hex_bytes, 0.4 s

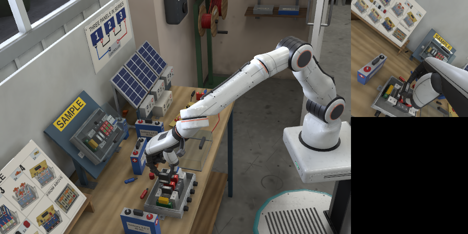R -129 938 963, 2 100 1, -95 1 33, 19, tips 21 38 177, 22 93 178, 9 64 89, -14 60 80, -31 59 72. Base. Camera 1102, -5 58 81, 100 9 0

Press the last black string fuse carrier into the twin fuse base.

8617FF947800800800F81800800800800800800800800800800800800800800800800800800
